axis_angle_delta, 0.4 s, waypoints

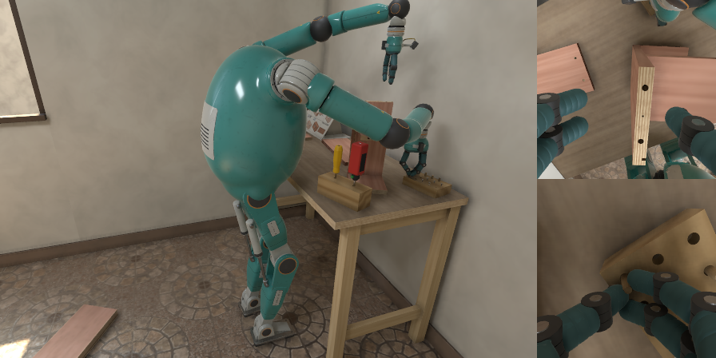R 532 -246 817, 0 0 -100, 93 -38 0, 0, tips 0 -7 144, 12 9 147, -12 1 144. L 464 -124 1165, 2 0 -100, -54 -84 -1, 57, tips 0 38 145, 12 -37 146, -12 -37 146. Base. Camera -465 -1136 1325, 36 84 -41, 92 -39 1

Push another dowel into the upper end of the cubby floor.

right position: 0.0 0.0 1.0; rotation: 0.45 0.15 -0.88 0.9; thumb: 0.0 1.2 -0.6; index: 0.0 -1.4 -0.6; middle: 0.0 -0.6 -0.2
left position: 0.0 0.0 0.0; rotation: 0.02 1.00 0.06 0.4; gripper: 5.8; thumb: 0.0 0.0 0.0; index: 0.0 -0.1 0.0
base: 0.0 0.0 0.0
